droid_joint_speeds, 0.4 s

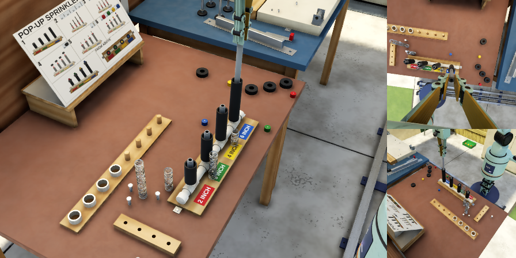R joints 22 22 105 0 52 -22, 669 -255 396, 0 0 -100, 0 -100 0, 18. Torso joints 165. Camera 251 834 1109, 34 -64 -69, -88 -47 0

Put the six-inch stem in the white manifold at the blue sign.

[0.00, 0.18, 0.18, 0.00, -0.36, 0.00, 0.91, 0.000]
